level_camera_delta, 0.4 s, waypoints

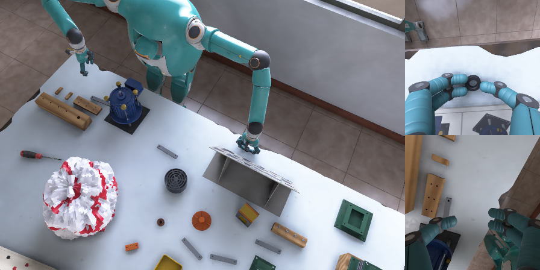R -553 1381 1103, 0 100 1, 8 -1 100, 50, tips 0 -34 131, 12 33 132, -12 33 132. L 291 1526 712, 0 100 -1, 81 -1 -59, 19, tips 0 21 129, 12 -16 131, -12 -16 131. Base. Camera 1529, 3 89 46, 100 -4 0

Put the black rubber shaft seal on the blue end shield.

R500500500500500500492t500504498i500495498m500495498 L500491500500501500484t500496499i500504499m500504499 B500500500
